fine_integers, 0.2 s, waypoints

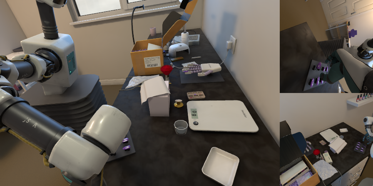R 395 -447 815, 10 52 -85, -99 11 -5, 25, tips 15 18 124, 15 73 125, 6 43 74, -10 40 66, -21 39 59. Base. Camera 584 -742 1195, -13 83 -55, 99 5 -16
39543,-44739,81542,-17859,19670,4515,2478,1495,1809,12392,1542,7273,12480,635,4300,7371,-987,4008,6572,-2138,3904,5907,0,0,0

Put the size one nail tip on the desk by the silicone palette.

38571,-44382,80283,-18626,18917,5121,2564,1486,1795,12411,1539,7497,12496,634,4308,7476,-1009,4023,6592,-2079,3902,5866,-1,18,-1
